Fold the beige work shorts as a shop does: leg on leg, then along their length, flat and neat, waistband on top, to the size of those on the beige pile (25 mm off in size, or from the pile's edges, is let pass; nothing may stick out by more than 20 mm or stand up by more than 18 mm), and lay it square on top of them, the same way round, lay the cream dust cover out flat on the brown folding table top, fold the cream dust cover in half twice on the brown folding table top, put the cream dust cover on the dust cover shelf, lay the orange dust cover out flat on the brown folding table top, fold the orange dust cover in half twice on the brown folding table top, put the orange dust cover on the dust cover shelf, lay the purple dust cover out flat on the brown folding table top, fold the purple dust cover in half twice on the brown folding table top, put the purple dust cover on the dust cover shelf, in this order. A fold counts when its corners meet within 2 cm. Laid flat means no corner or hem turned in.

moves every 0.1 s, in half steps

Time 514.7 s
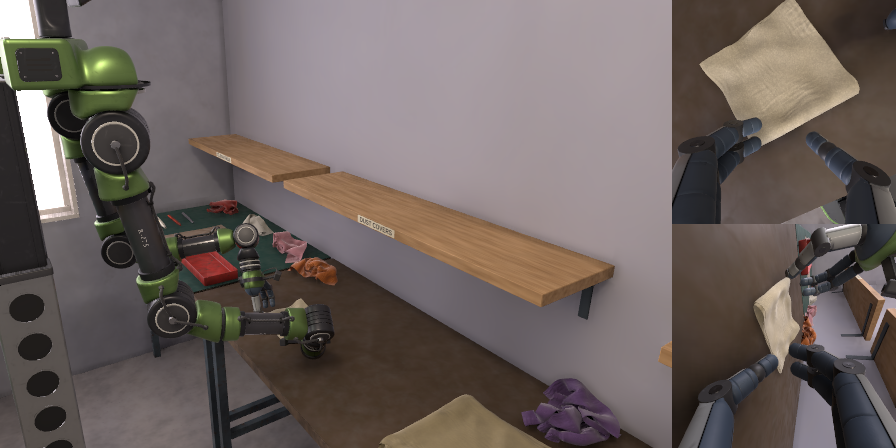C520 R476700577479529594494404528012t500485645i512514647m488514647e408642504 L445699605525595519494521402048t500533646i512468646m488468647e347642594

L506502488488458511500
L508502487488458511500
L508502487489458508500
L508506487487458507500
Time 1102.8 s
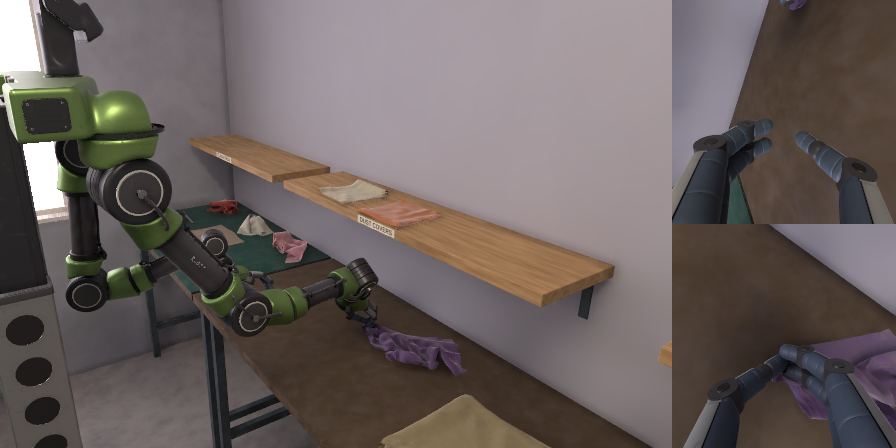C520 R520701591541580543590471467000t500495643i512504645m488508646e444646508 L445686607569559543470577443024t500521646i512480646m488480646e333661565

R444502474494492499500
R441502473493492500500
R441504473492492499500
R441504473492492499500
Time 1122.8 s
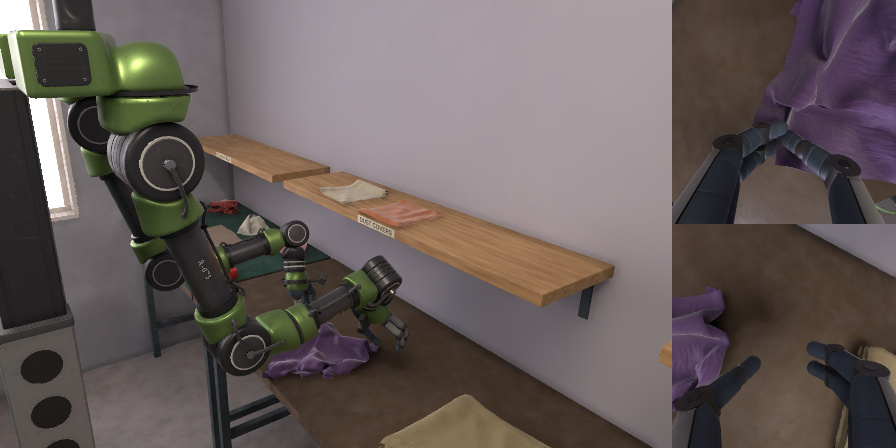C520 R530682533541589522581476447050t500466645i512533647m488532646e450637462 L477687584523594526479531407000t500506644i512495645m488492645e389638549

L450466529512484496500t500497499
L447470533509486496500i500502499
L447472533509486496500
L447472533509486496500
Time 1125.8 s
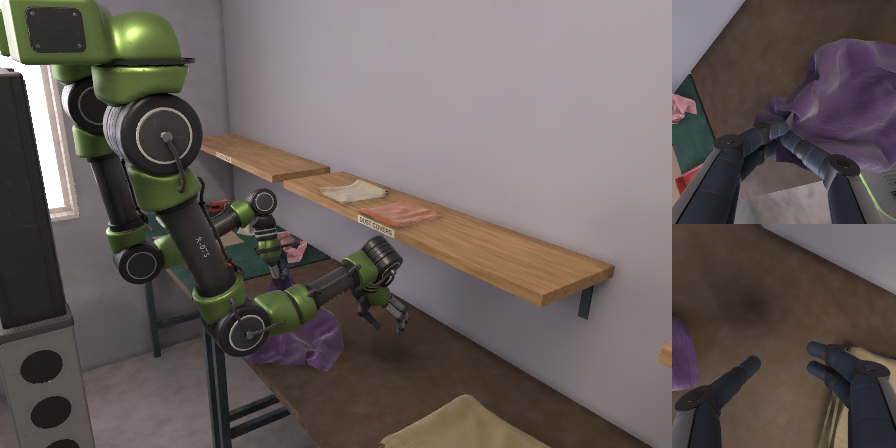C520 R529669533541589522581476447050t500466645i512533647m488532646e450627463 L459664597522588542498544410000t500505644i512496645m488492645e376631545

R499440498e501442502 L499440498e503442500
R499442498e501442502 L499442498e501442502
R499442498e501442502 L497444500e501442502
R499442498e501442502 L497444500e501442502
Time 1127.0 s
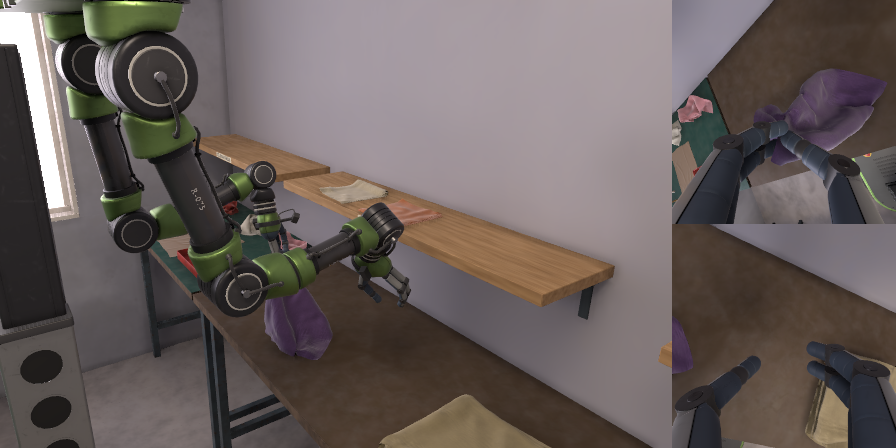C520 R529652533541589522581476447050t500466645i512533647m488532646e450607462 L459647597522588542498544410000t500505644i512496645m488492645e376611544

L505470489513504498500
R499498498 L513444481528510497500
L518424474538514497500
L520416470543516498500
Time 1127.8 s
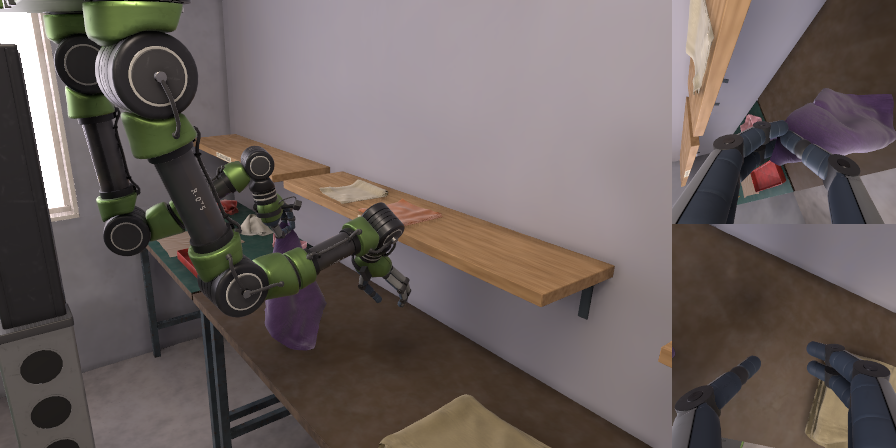C520 R530652533541589522581476447050t500466645i512533647m488532646e450607462 L465625590531566568488574434000t500505643i512496645m488492645e374611541

R483502487496494495500 L516408474543516494500
R468508476496490491500 L514404478540518491500
R455512466493486487500 L512402479539520489500
R449514463492486486500 L512400479538520487500
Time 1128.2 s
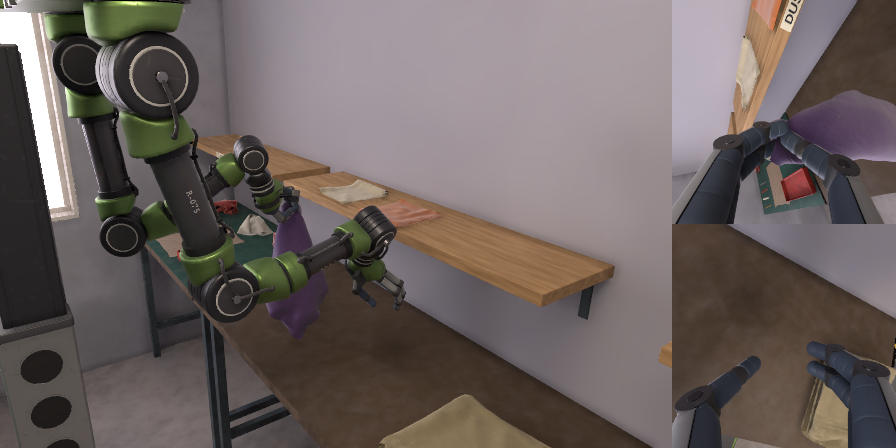C520 R525653530544587522583471452050t500466645i512533647m488532646e446609460 L468610587541549577486587453000t500505643i512496645m488492645e373611540

R447514462492484486500 L513400481538520487500
R449516460492484486500 L514400482538520487500
R449516460492484486500 L514400482538520487500
R452516461492486486500 L513404483535520487500
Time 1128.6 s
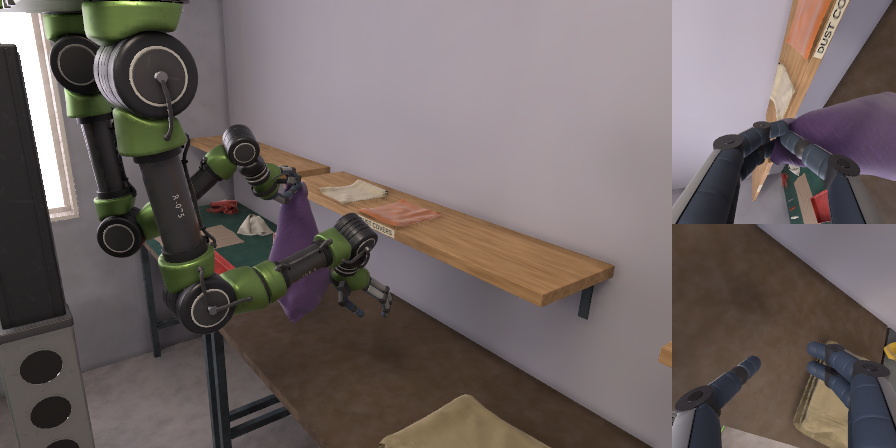C520 R518656524548585523584463460050t500466645i512533647m488532646e437611454 L471594584553529580488595472000t500505643i512496645m488492645e373611539

R463510473 L508430487526514491500
R478506484496494495500 L503458493
L500482497
hold
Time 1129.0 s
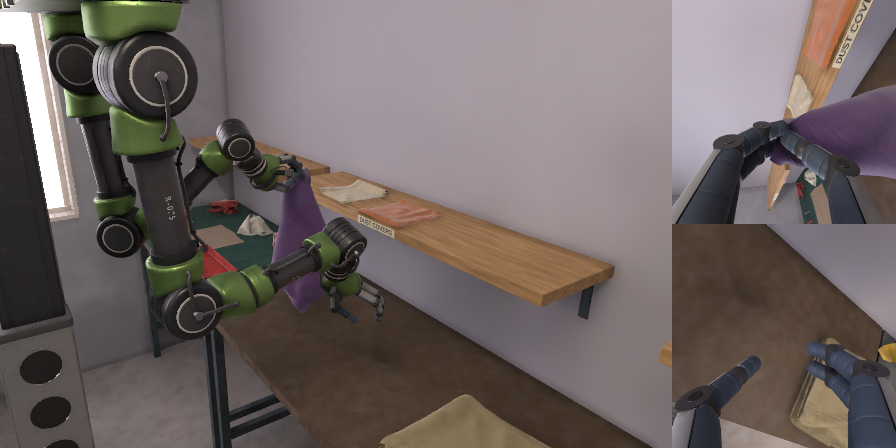C520 R514657521550584523584459464050t500466645i512533647m488532646e432611450 L472587583557521579490598481000t500505643i512496645m488492645e374611539

hold
hold
hold
R496498498
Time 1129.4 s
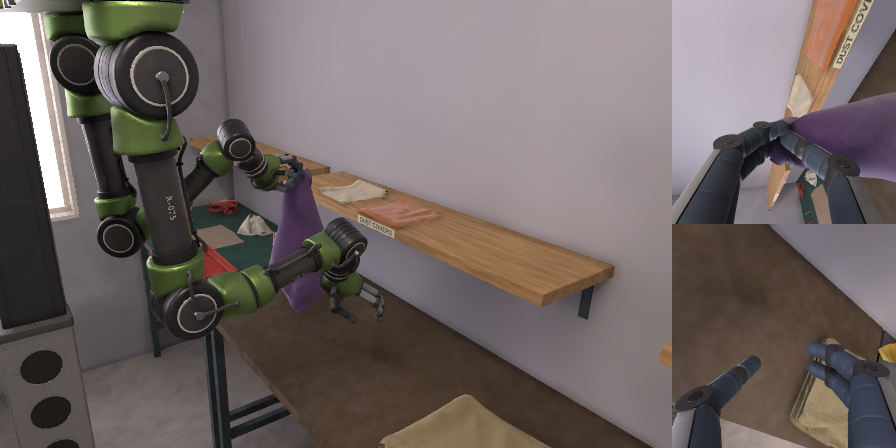C520 R514657521550584522584459464050t500466645i512533647m488532646e432611450 L472587583557521579490598481000t500505643i512496645m488492645e374611539

hold
R494498502505502504500
R491498509513508511500
R487498517521514519500
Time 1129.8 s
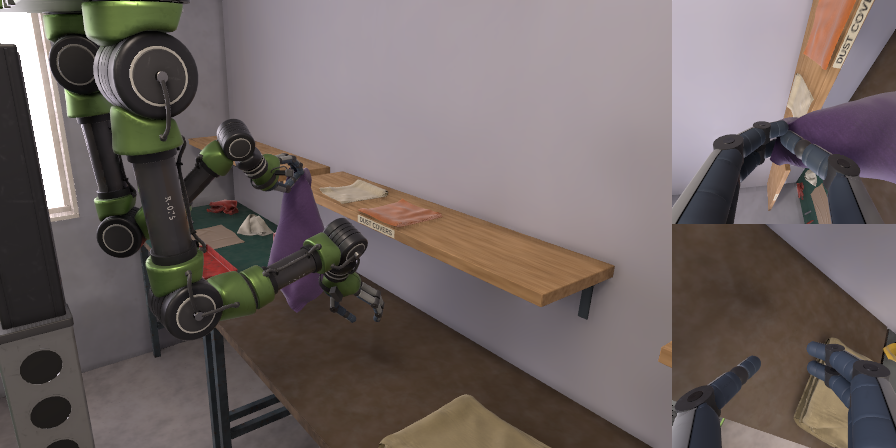C520 R513657522548584524584463461050t500466645i512533647m488532646e432611450 L472587583557521579490598481000t500505643i512496645m488492645e373611539

R484498519525516524500
R484498522527518527500
R481498521528518529500
R482498523530518528500
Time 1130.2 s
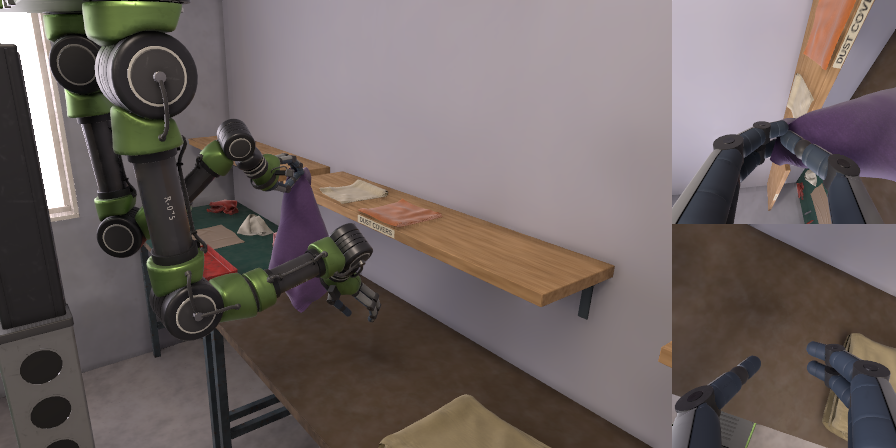C520 R511657526538586533584482449050t500466645i512533647m488532646e433611450 L472587583557521579490598481000t500505643i512496645m488492645e373611539

R482498523530518528500
R481500521530518528500
R479498522530518528500
R479498522530520528500
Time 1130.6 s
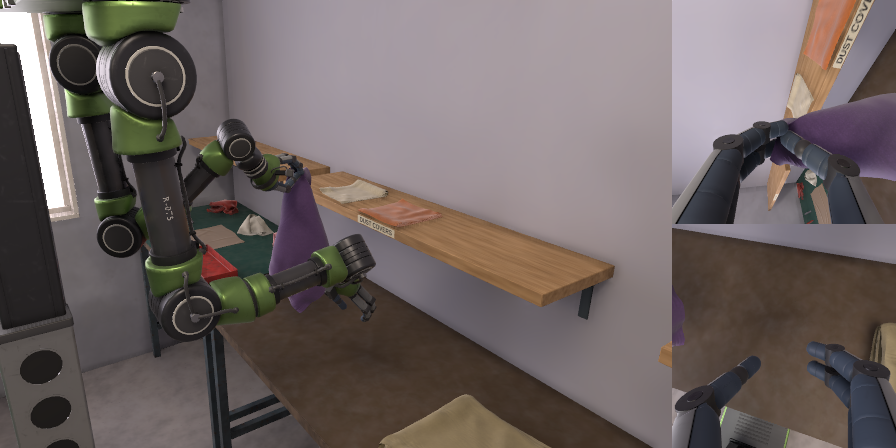C520 R508657529529585543579504439050t500466645i512533647m488532646e432611450 L472587583557521579490598481000t500505643i512496645m488492645e373611539

R479498522530520528500
R479500522530518528500
R481498521530518528500
R481500521528518529500
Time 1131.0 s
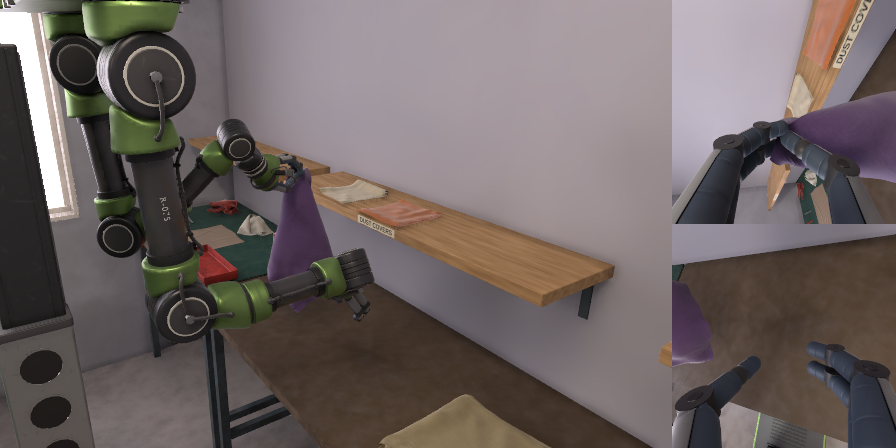C520 R505657533521582554571525434050t500466645i512533647m488532646e431611449 L472587583557521579490598481000t500505643i512496645m488492645e373611539

R481500521528518529500
R481500521528518529500
R479500522530520528500
R484500519528518524500
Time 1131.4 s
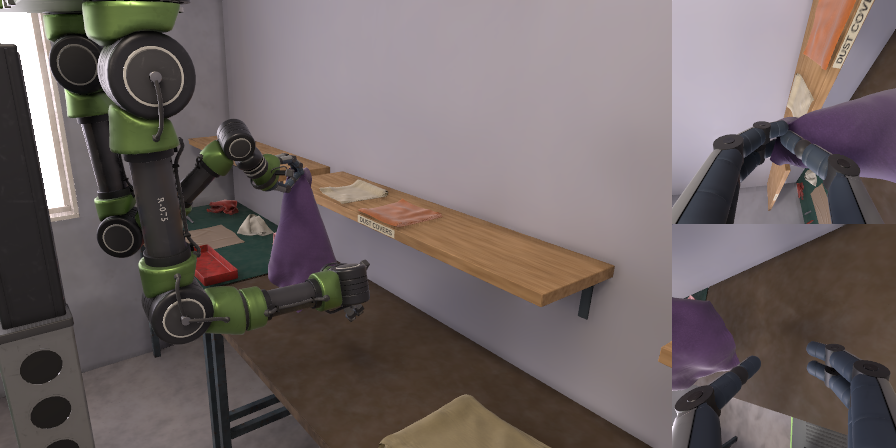C520 R502657537515575564558546433050t500466645i512533647m488532646e429611448 L472587583557521579490598481000t500505643i512496645m488492645e373611539

R488500511
hold
hold
hold
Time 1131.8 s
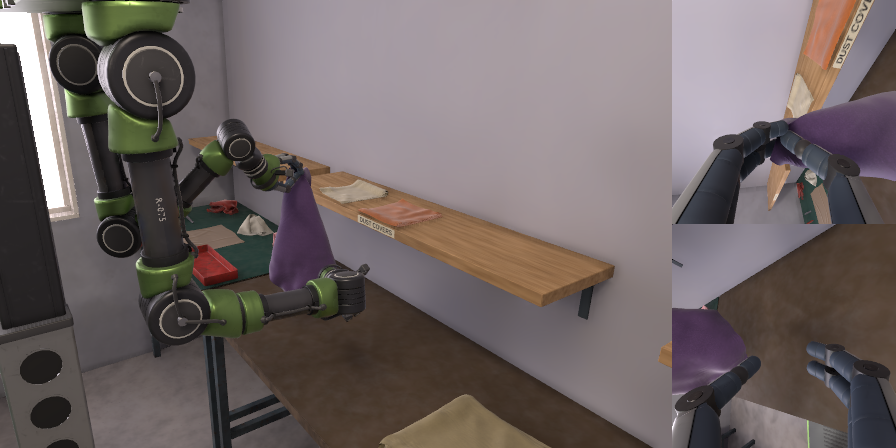C520 R501657538514572568553553434050t500466645i512533647m488532646e428611447 L472587583557521579490598481000t500505643i512496645m488492645e374611539

hold
hold
hold
R496498501
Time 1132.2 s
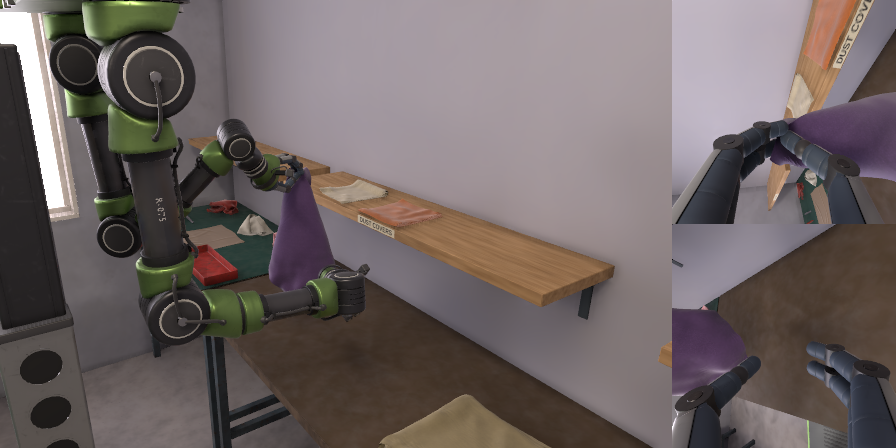C520 R501657538514572568553553434050t500466645i512533647m488532646e428611447 L472587583557521579490598481000t500505643i512496645m488492645e374611539

hold
hold
hold
hold
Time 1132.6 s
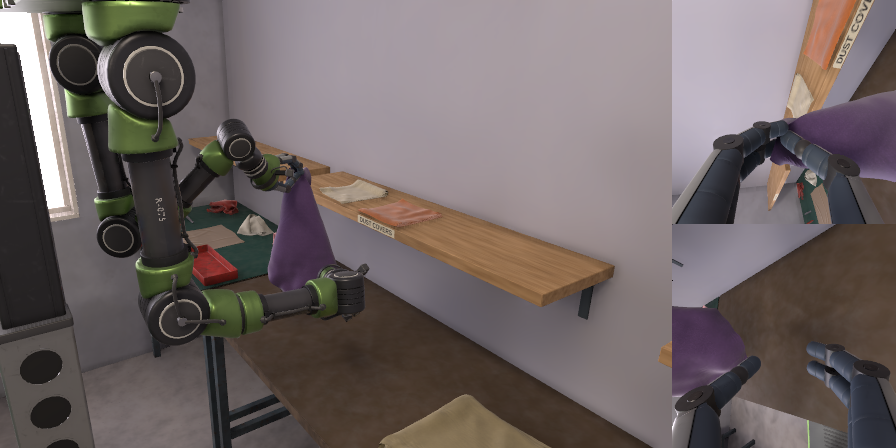C520 R501657539514572568553553434050t500466645i512533647m488532646e428611447 L472587583557521579490598481000t500505643i512496645m488492645e374611539

hold
hold
hold
hold
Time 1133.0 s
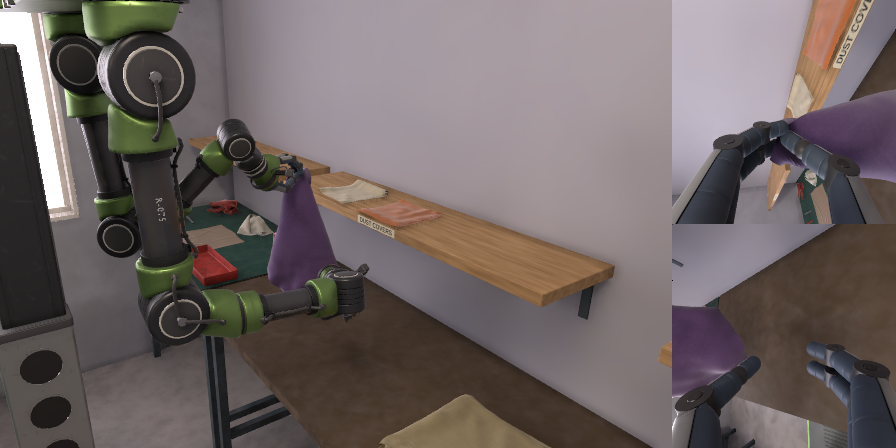C520 R501657539514572568553553434050t500466645i512533647m488532646e428611447 L472587583557521579490598481000t500505643i512496645m488492645e374611539

hold
hold
hold
hold
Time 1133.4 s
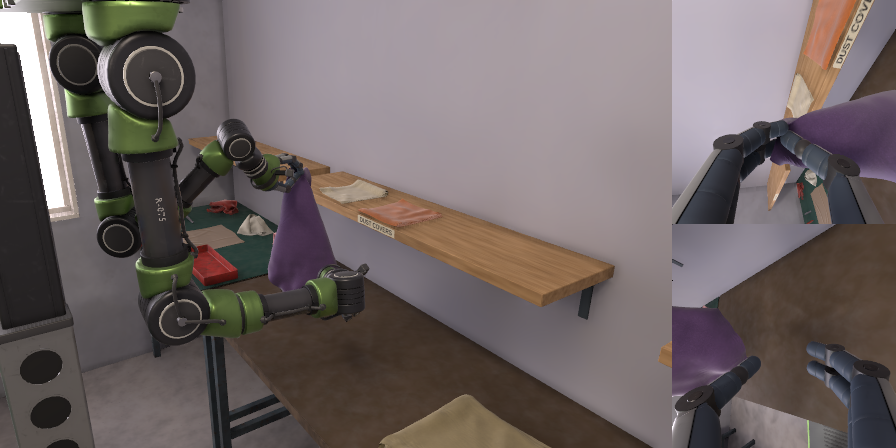C520 R501657539514572568553553434050t500466645i512533647m488532646e428611447 L472587583557521579490598481000t500505643i512496645m488492645e374611539

hold
hold
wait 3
R474494484497500492500t500493500i500507500m500507500
R452488471494500485500t500485500i500515500m500516500
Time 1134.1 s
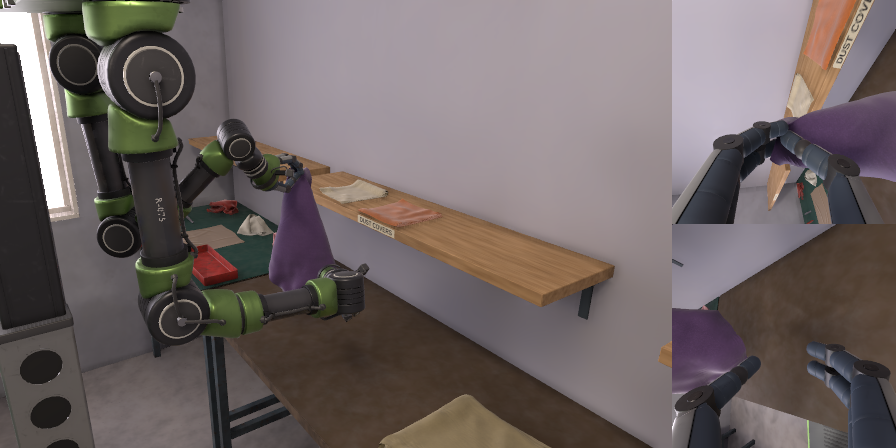C520 R500656538514572568554552434053t500465645i512534647m488534646e427611447 L472587583557521579490598481000t500505643i512496645m488492645e374611539

R431486459492502476500t500478500i500522500m500523500
R423482455490502473500t500476500i500524500m500524500
R420482454492502471500
R420482454490502473500
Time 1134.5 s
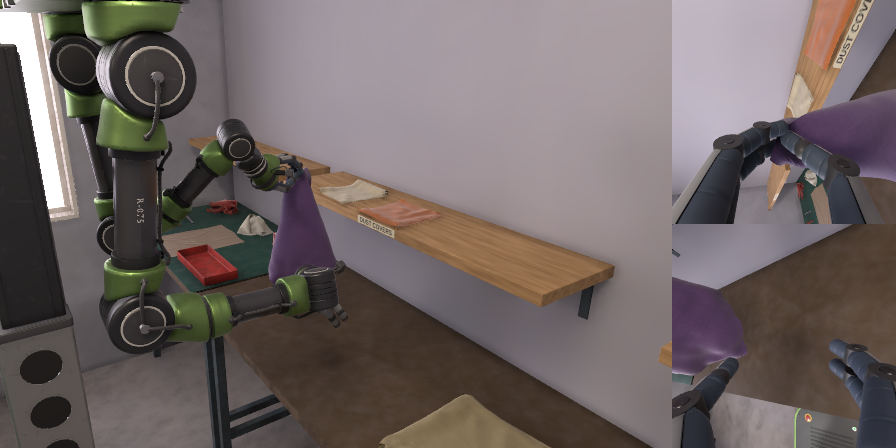C520 R489654532524573564559541431105t500438646i512560647m488560647e414610438 L472587583557521579490598481000t500505643i512496645m488492645e373611539

R422484453490502473500
R423484459492500471500 L502500499
R432478488494500472500m500501500 L510500490500498500500
R440472523498498470500 L519500479500496500500
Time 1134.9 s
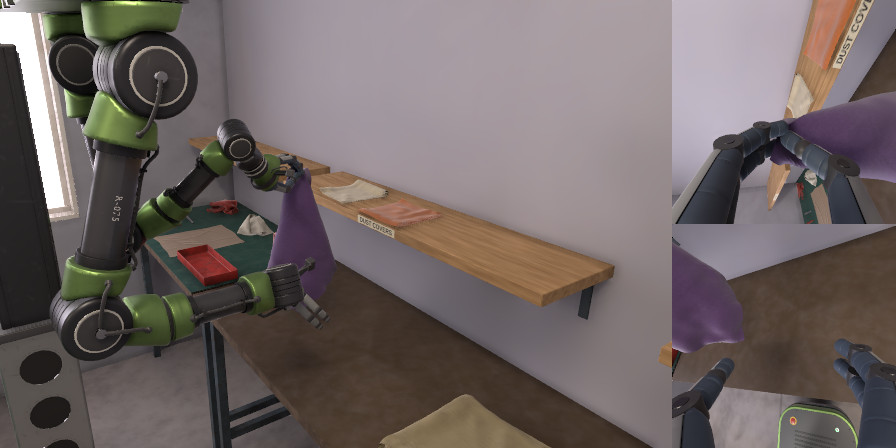C520 R478652526536571560564528429110t500436646i512562647m488562647e402606427 L472587583557521579490598481000t500505643i512496645m488492645e374611539

R449470552500498470500 L527500473500494500500
R454468566502496469500 L532500469500492500500
R457468571503496470500 L534502468500492500500
R456468572503496470500 L534502468500492500500
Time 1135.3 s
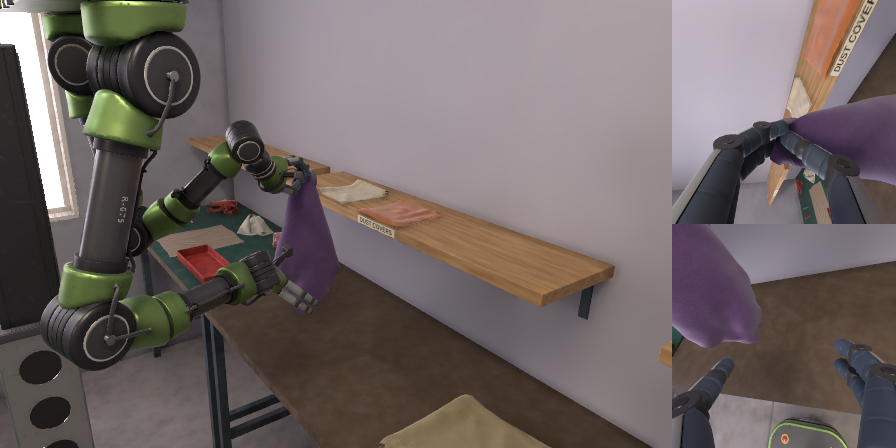C520 R471647535546565560569517429110t500436646i512562647m488563647e407605419 L477587579554521582491598481000t500505643i512496645m488492645e380610538

R454468573503496470500 L534502468500492500500
R451468572502496469500 L532500469502490499500
R454468573502496469500 L532500469500490500500
R456470569503496470500 L530500470500492500500
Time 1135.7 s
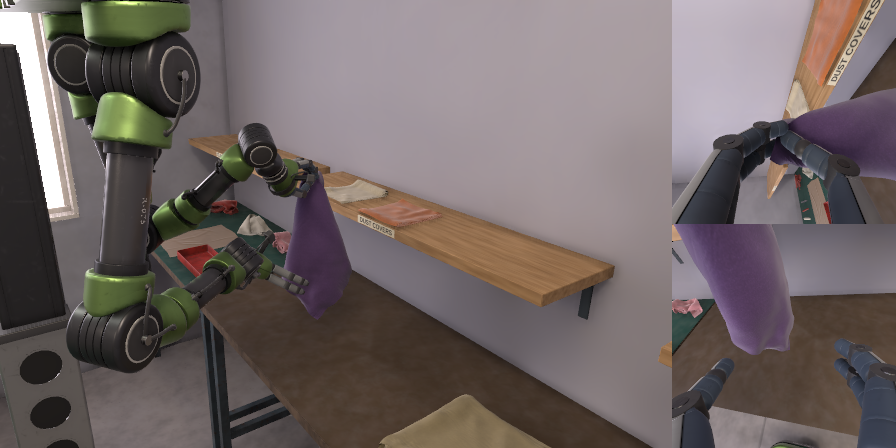C520 R465642546555556562572506431110t500436646i512562647m488563647e417606418 L482588574550521584492598481000t500505643i512496645m488492645e386609537

R468476551 L522500476
R478486528502498489500
R488492511
hold
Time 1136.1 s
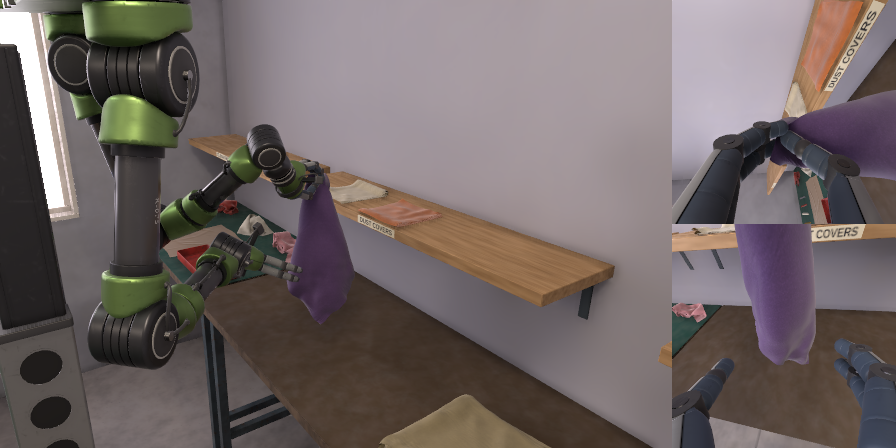C520 R461640552559550563573500431110t500436646i512562647m488563647e422608421 L486588571548521585492598481000t500505643i512496645m488492645e390608536

hold
hold
hold
hold
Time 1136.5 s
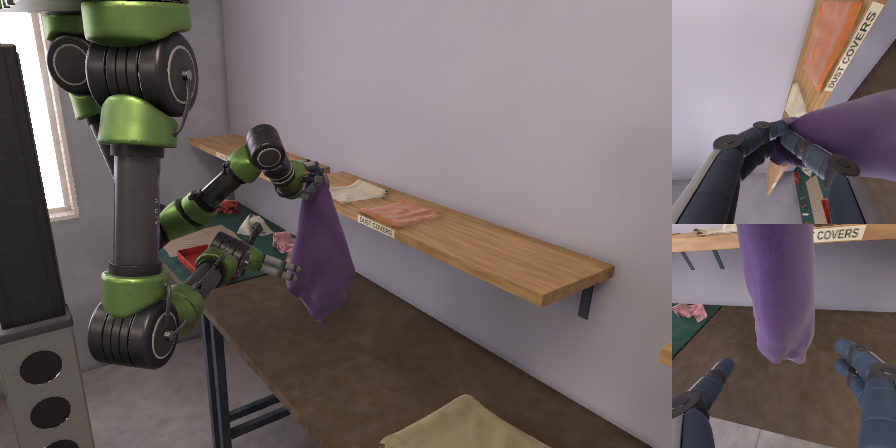C520 R461639553559550563573500431110t500436646i512562647m488563647e422608421 L485588571548521585492598481000t500505643i512496645m488492645e390608536

hold
hold
hold
hold
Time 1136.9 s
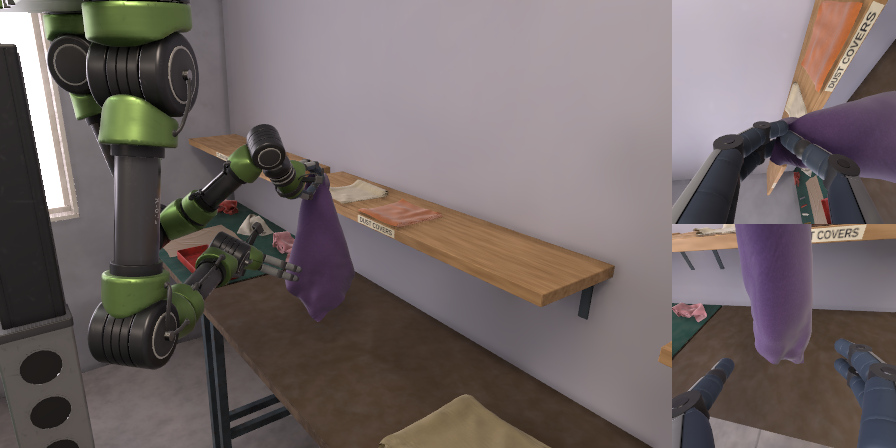C520 R461639553559550563573500431110t500436646i512562647m488563647e422608421 L485588571548521585492598481000t500505643i512496645m488492645e390608536

hold
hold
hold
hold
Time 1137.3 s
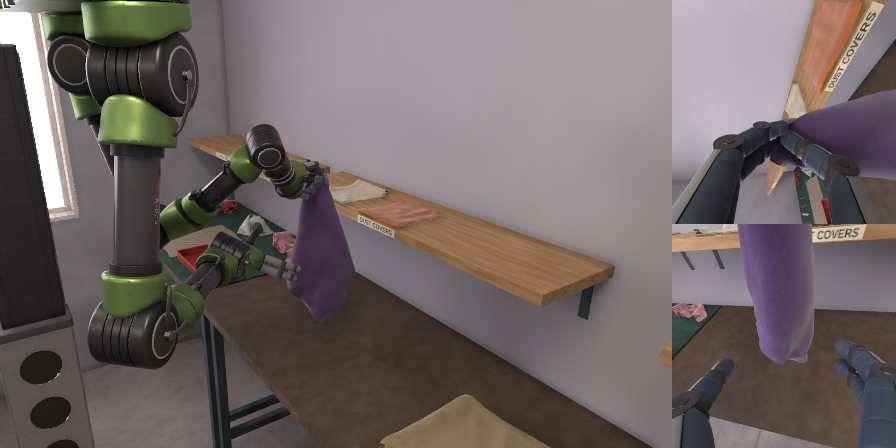C520 R461639553559550563573500431110t500436646i512562647m488563647e422608421 L485588571548521585492598481000t500505643i512496645m488492645e390608536

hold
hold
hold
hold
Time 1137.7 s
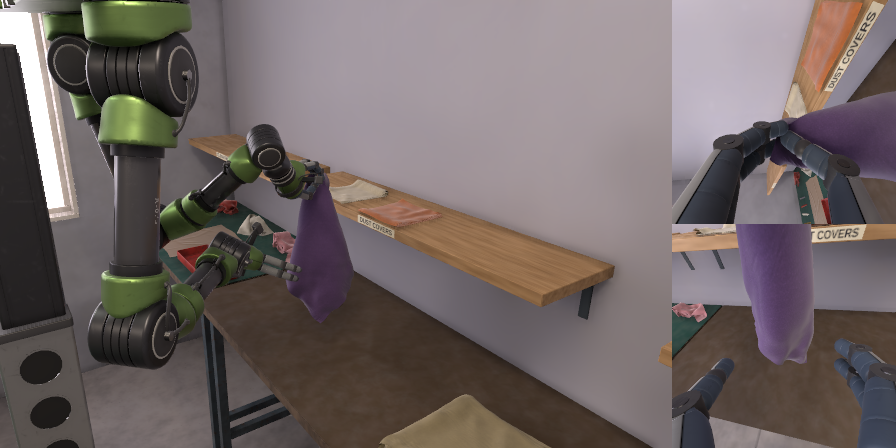C520 R461639553559550563573500431110t500436646i512562647m488563647e422608421 L485588571548521585492598481000t500505643i512496645m488492645e390608536

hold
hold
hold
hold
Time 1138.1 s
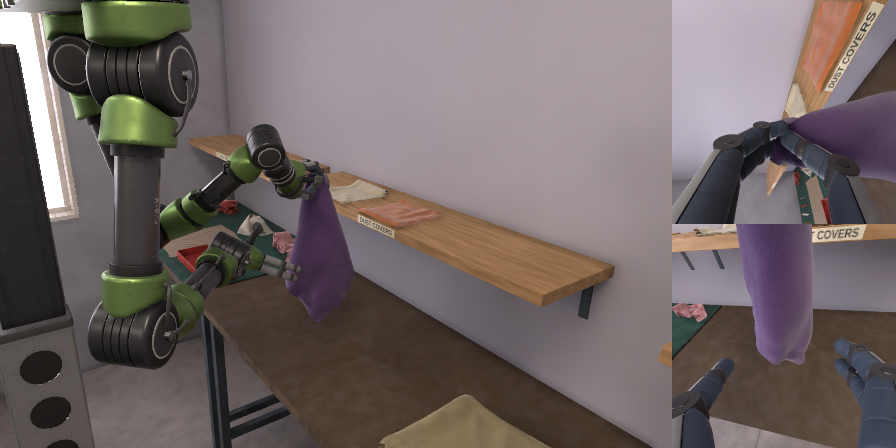C520 R461639553559550563573500431110t500436646i512562647m488563647e422608421 L485588571548521585492598481000t500505643i512496645m488492645e390608536

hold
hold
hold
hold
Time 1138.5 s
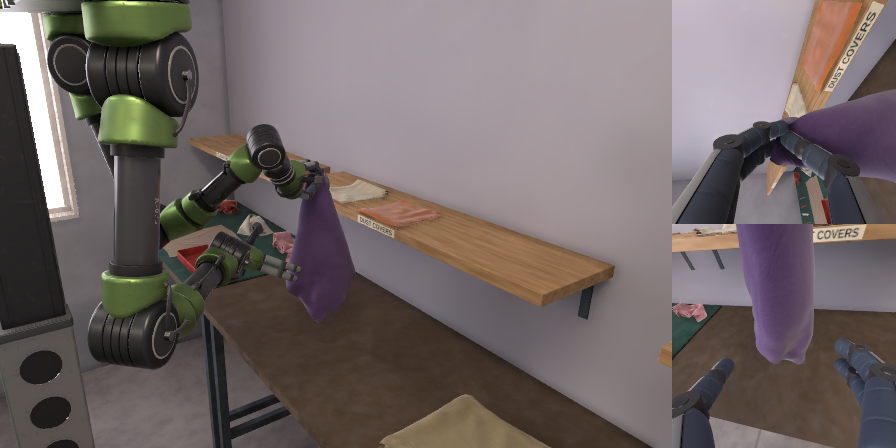C520 R461639553559550563573500431110t500436646i512562647m488563647e422608421 L485588571548521585492598481000t500505643i512496645m488492645e390608536

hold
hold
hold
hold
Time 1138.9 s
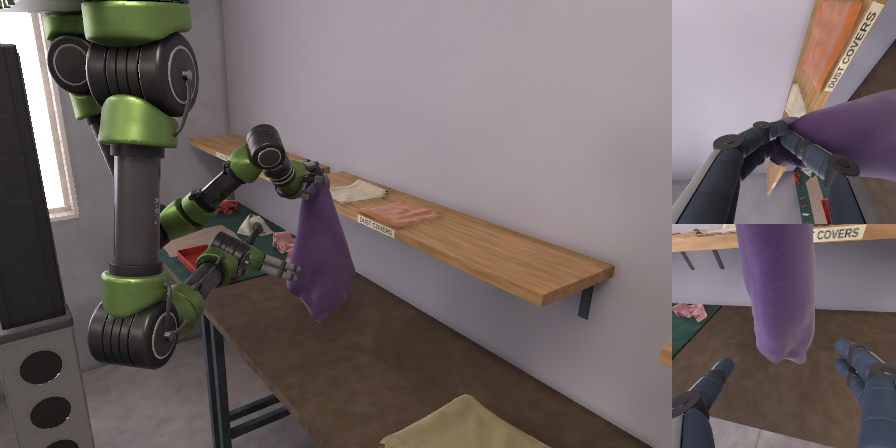C520 R461639553559550563573500431110t500436646i512562647m488563647e422608421 L485588571548521585492598481000t500505643i512496645m488492645e390608536

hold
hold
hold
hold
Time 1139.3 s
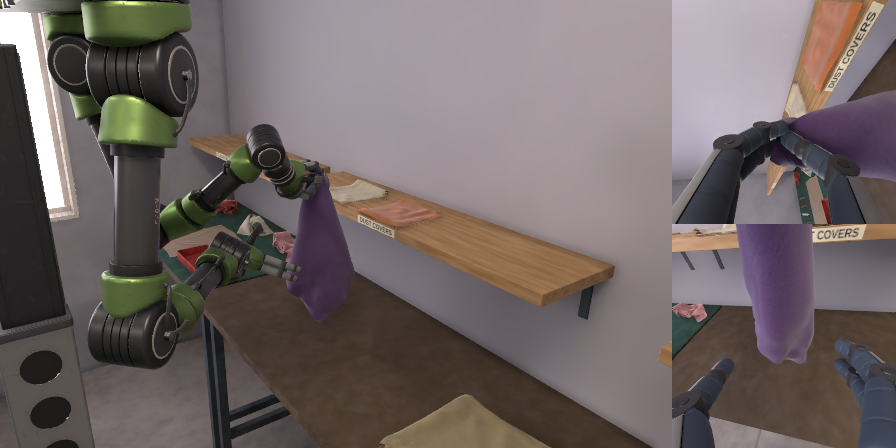C520 R461639553559550563573500431110t500436646i512562647m488563647e422608421 L485588571548521585492598481000t500505643i512496645m488492645e390608536

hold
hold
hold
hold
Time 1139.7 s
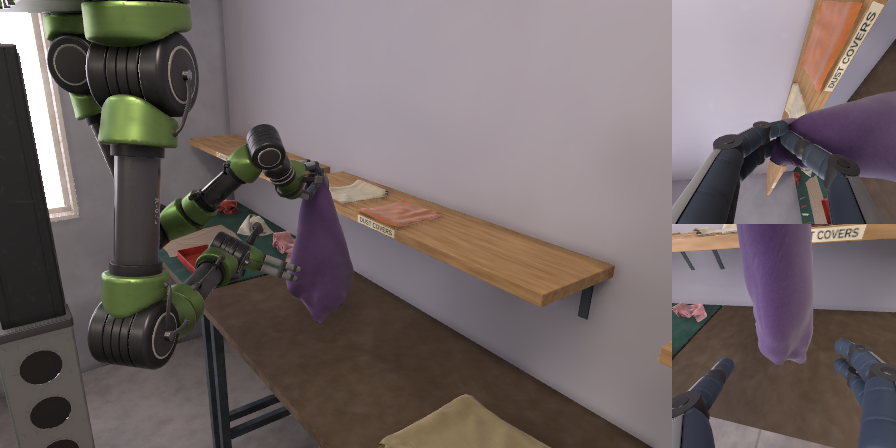C520 R461639553559550563573500431110t500436646i512562647m488563647e422608421 L485588571548521585492598481000t500505643i512496645m488492645e390608536

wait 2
R500502503t500499500i500502500m500501500
R512510513t500490500i500510500m500510500
R524520527t500492501m500508501
R534528537t500492500i500508500m500508500
